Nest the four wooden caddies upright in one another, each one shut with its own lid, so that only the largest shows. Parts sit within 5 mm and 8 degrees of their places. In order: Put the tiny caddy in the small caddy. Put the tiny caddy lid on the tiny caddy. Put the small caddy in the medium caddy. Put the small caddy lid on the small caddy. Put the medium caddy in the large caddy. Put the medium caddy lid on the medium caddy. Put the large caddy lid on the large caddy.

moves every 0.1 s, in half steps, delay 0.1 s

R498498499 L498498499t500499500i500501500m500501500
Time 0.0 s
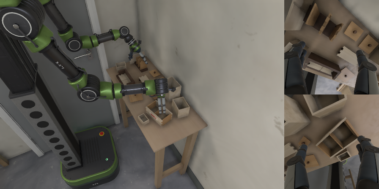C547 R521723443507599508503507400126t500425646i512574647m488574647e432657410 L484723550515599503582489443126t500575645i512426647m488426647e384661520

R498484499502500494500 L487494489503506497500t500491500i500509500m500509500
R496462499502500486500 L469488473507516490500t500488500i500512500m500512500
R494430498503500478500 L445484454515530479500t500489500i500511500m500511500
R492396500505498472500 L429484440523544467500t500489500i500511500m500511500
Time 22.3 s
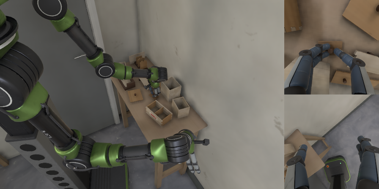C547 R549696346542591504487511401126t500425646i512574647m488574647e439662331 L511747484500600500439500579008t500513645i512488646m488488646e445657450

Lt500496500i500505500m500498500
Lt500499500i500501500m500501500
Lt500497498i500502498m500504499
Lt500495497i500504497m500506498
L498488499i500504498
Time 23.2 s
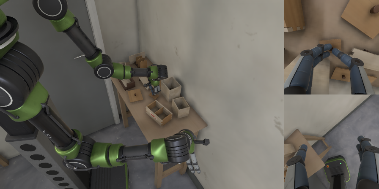C547 R549696347542591504487511401126t500425646i512574647m488574647e439662331 L511741484500600500438500579000t500508643i512493645m488490645e443657450

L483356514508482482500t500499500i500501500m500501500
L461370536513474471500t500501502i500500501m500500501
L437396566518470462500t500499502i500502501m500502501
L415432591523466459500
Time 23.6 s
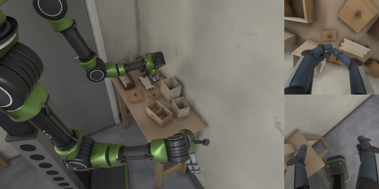C547 R549696346542591505487511401126t500425646i512574647m488574647e439662331 L508719487511599505431504572000t500508644i512493645m488491646e433661448

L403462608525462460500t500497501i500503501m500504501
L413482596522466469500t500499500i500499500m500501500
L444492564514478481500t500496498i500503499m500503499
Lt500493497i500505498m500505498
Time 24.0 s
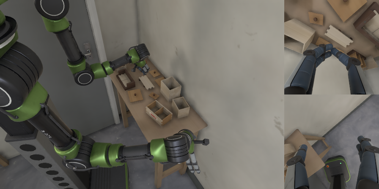C547 R549695347542591505487511401126t500425646i512574647m488574647e439662331 L495712504529593521420512558000t500506646i512495646m488494647e416663444

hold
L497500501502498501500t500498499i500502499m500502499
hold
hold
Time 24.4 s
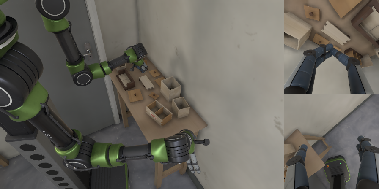C547 R550696346542591504487511401126t500425646i512574647m488574647e439662331 L493712506531592524418512556000t500504645i512496646m488495646e414663443

L512502481496502507500i500502500m500501500
L531508461489506515500t500501500i500499500m500499500
L555514440476512528500t500507501i500493501m500493501
L568520423470516537500t500513501i500487501m500488501
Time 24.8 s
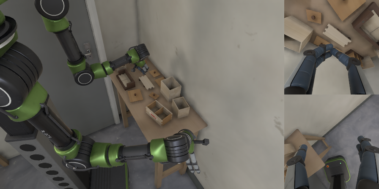C547 R549695346542591504487511401126t500425646i512574647m488574647e439662331 L496713502526594520419510557000t500506645i512495646m488495646e416663444

L576534413473520533500t500514501i500487501m500487501
L572550411482522524500i500491500m500491500
L554576429488522519500
L534592452489518522500
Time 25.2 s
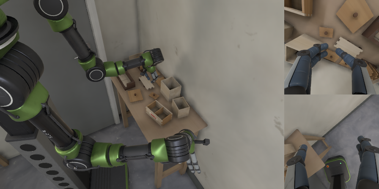C547 R550696347542591504487511401126t500425646i512574647m488574647e439662331 L508720488510599505424504565020t500519646i512482647m488482647e432661448

L516600476490514518500
L507592490
L501574498497504503500
L500552500
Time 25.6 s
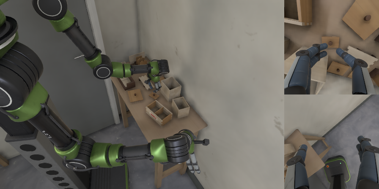C547 R549696346542591504487511401126t500425646i512574647m488574647e439662331 L511736484500600500429500571022t500520646i512481647m488481647e442658450

L498528499
hold
hold
hold
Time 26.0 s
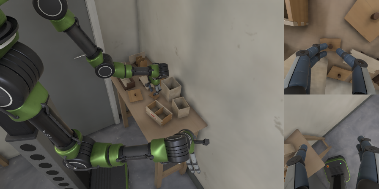C547 R549695346542591504487511401126t500425646i512574647m488574647e439662331 L511741484500600500430500571022t500520646i512481647m488481647e444657450

hold
L498510499
L497520501
L497528501499500502500
L496530499
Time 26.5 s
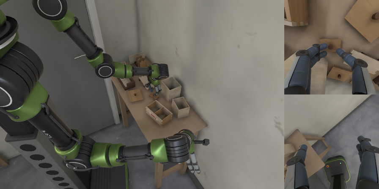C547 R549696346542591504487511401126t500425646i512574647m488574647e439662331 L511742484500600500429500571022t500520646i512481647m488481647e445657451

L496524499
L498516499
hold
hold
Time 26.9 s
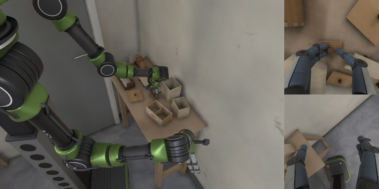C547 R549696346542591504487511401126t500425646i512574647m488574647e439662331 L511747484499600500429500571022t500520646i512481647m488481647e447656451

hold
hold
L498504499499502497500t500495500i500504500m500504500
Li500505500m500505500
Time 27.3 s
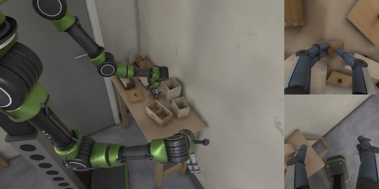C547 R549696346542591505487511401126t500425646i512574647m488574647e439662331 L511747484499600500429499571022t500520646i512482647m488481647e448655451

Lt500494500i500505500m500505500
Lt500494500i500505500m500505500
L499506497t500494500i500505500m500505500
Lt500494500i500501500m500505500
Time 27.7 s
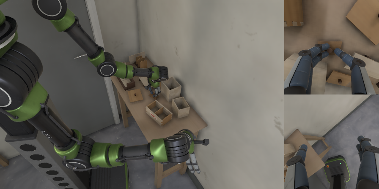C547 R549695346542591505487511401126t500425646i512574647m488574647e439662331 L511747484500600500430500571011t500515646i512486647m488486647e447656451

Lt500494500m500500499
Lt500494500m500499500
Lt500497500
Lt500498499i500504499m500505499
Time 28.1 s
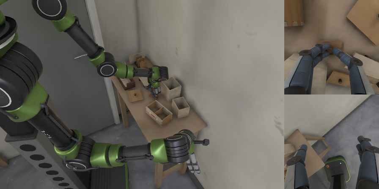C547 R549695346542591505487511401126t500425646i512574647m488574647e439662331 L511747484500600500430500571006t500510646i512487647m488487647e447656451

Lt500495497i500508497m500508497
hold
L496494499i500506498m500506498
L496476499
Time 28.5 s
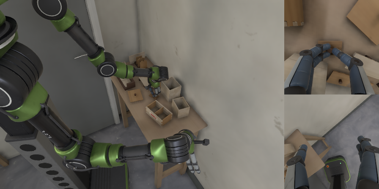C547 R549696346542591505487511401126t500425646i512574647m488574647e439662331 L511747484500600500430500571003t500510645i512489646m488490646e447656451

L496440499501498498500m500504499
L498396499501496498500
L491368503502490492500
L483356514507484483500
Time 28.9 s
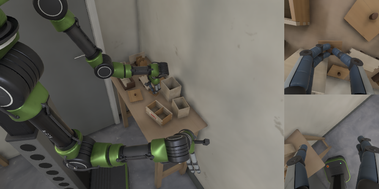C547 R549696347542591504487511401126t500425646i512574647m488574647e439662331 L511737484501600500429501571003t500510645i512489646m488490646e443657450

L461372536513478473500
L438398564518474464500
L415432591523470459500
L403462608527466460500
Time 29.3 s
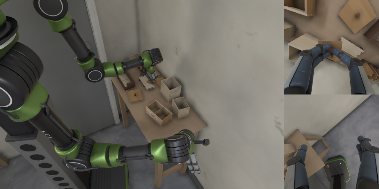C547 R549696346542591505487511401126t500425646i512574647m488574647e439662331 L505717491517598508422508562003t500510645i512489646m488490646e430661448

L397482614527464469500
L398492617521464479500
L400496618514462488500
L400500619510462495500
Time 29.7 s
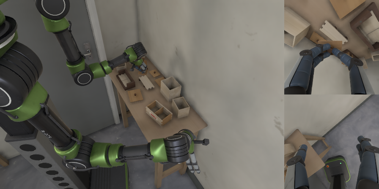C547 R549695346542591505487511401126t500425646i512574647m488574647e439662331 L490713510530592525413516547003t500510645i512489646m488490646e415663444

L400500619504460501500
L400500619498462506500
L401498622489462509500
L400498624478462516500
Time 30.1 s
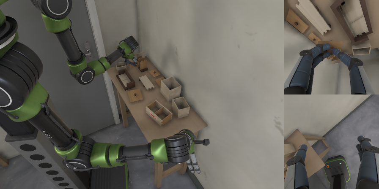C547 R549696346542591505487511401126t500425646i512574647m488574647e439662331 L474713530524592532405515527003t500510645i512489646m488490646e415663446

L400502624469464520500
L402506624459466523500
L409518618458470520500
L417534606461474517500
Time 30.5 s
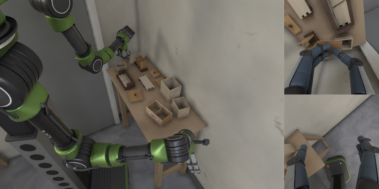C547 R549695346542591505487511401126t500425646i512574647m488574647e439662331 L459714548511597521401509507003t500510645i512489646m488490646e424660462

L433548582469478511500
L452558552479484508500
L473556527489488503500
L486548510
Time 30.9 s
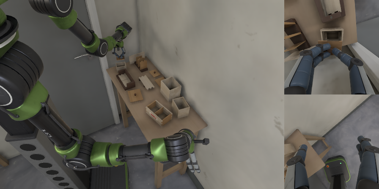C547 R549695347542591504487511401126t500425646i512574647m488574647e439662331 L447723564501600501400501492003t500510645i512489646m488490646e430650485

L493532502500496500500
hold
hold
hold
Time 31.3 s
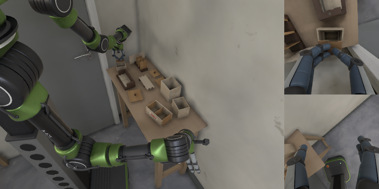C547 R549696347542591504487511401126t500425646i512574647m488574647e439662331 L446729565501600499401501490003t500510645i512489646m488490646e431647490

hold
L502502480504498501500
L506506462508498502500
L504514459508498502500
L501520471506498502500
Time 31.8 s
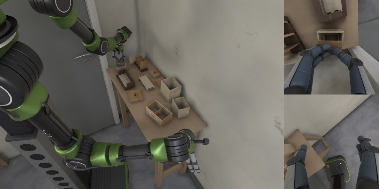C547 R549695347542591504487511401126t500425646i512574647m488574647e439662331 L447730562500600502401500489003t500510645i512489646m488490646e431649488

L498534487
L497546495
L496546499
L496534499
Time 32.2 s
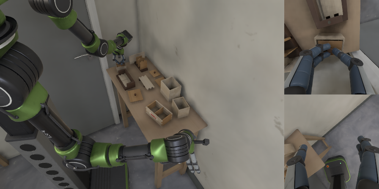C547 R549695347542591504487511401126t500425646i512574647m488574647e439662331 L447736559499600504401500488003t500510645i512489646m488490646e431650485

L497522497
L497514497
hold
hold
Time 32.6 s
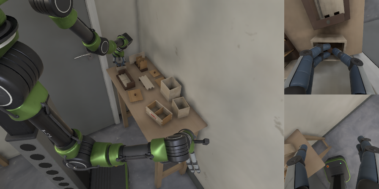C547 R549695347542591504487511401126t500425646i512574647m488574647e439662331 L446740559499600504401500488003t500510645i512489646m488490646e432649487

hold
hold
L501500498t500497499i500503499m500502499
L503498499t500499500i500500501m500501500
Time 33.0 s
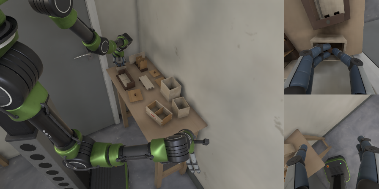C547 R549695347542591504487511401126t500425646i512574647m488574647e439662331 L446740559499600504401500488003t500510645i512489646m488490646e432649488

Lt500502500i500498500m500498500
L501494498500502500500t500503500i500497500m500497500
L500490500498516499500i500496500m500497500
L499486502498534499500t500502500
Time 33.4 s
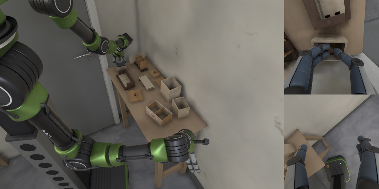C547 R549695347542591504487511401126t500425646i512574647m488574647e439662331 L447740559499600503401500489008t500512645i512487646m488488646e432649488

L499486504496552501500t500502500i500499500
L499490504496562501500t500502500m500499500
L499494504496548501500
L499498502497528501500m500499500
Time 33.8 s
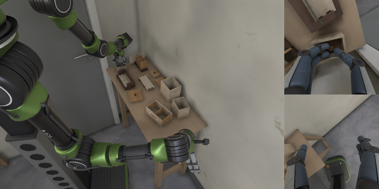C547 R549695347542591504487511401126t500425646i512574647m488574647e439662331 L447738560500600501402500517012t500515645i512485647m488486647e431651484

hold
hold
hold
hold
L499498497501502498500t500509500i500492500m500491500
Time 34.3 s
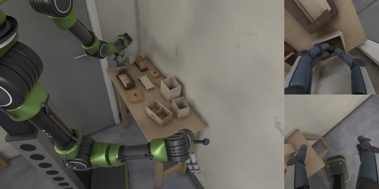C547 R549695347542591504487511401126t500425646i512574647m488574647e439662331 L447738561499600500403499525012t500515645i512485647m488486647e430652483

Lt500517500i500484500m500483500
hold
L496496499500498500500
L497498497t500507500i500493500m500492500
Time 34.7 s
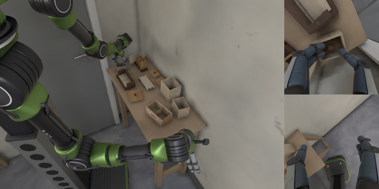C547 R549695347542591504487511401126t500425646i512574647m488574647e439662331 L447738561500600500403500526034t500526645i512474646m488475646e430652483

Lt500508501i500494501m500492501
Lt500509501i500494500m500491501
Lt500511502i500493501m500490502
Lt500512502i500492501m500489502
Lt500513502m500488502
Lt500513501i500492501m500487502
L497498497t500514501i500491501m500486502
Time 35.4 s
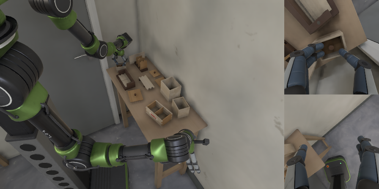C547 R549695347542591504487511401126t500425646i512574647m488574647e439662331 L447738561500600500403500525037t500527645i512472646m488474645e430652483

L497488497t500515501m500485502
L497472497t500516501i500491501m500484502
L498436499t500516501i500491501m500483502
L500400500502504501500t500517501m500481502
